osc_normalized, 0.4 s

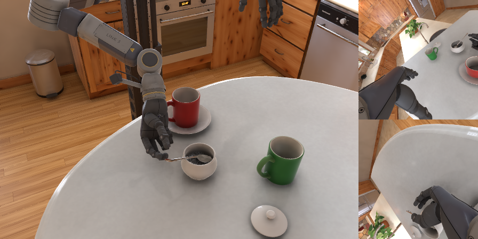R 714 -245 82, 100 1 -5, -5 -37 -93, 18, tips 15 30 125, 24 63 125, 6 64 125, -10 40 66, -21 39 60. L 524 121 274, 0 0 -100, -100 0 0, 96, tips 15 12 123, 21 -106 124, 4 -106 125, -13 -107 122, -28 -104 102. Camera 1229 -448 640, -69 33 -64, 44 90 -1

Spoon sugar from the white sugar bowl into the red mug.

[0.128, -0.001, 0.004, -0.060, -0.009, 0.023, 0.64, 0.000, 0.000, 0.000, 0.000, 0.000, 0.000, 0.000, 0.000, 0.000, 0.000, 0.000, 0.000, 0.000, 0.000, 0.000, 0.000, 0.000, 0.000, 0.000, 0.000, 0.000, -1.00, 0.000, 0.000, 0.000, 0.000, 0.000, 0.000, 0.000, 0.000, 0.000, 0.000, 0.000, 0.000, 0.000, 0.000, 0.000]
